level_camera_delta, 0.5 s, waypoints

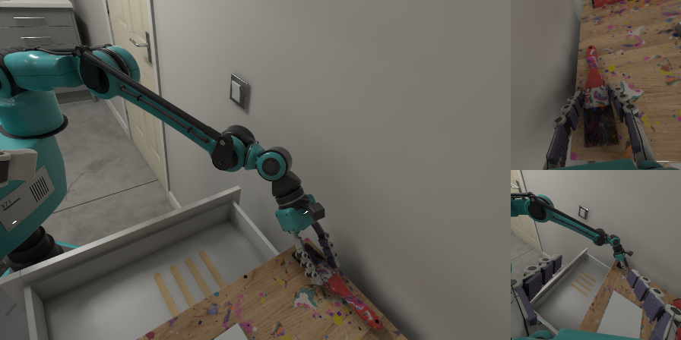R -218 167 211, 47 46 75, 86 -8 -50, 116. L 220 531 337, 52 68 -51, -73 5 -68, 50. Camera 723, 8 63 77, 99 -13 0

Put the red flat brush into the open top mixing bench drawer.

R500500500500500500500 L495469508500500499490
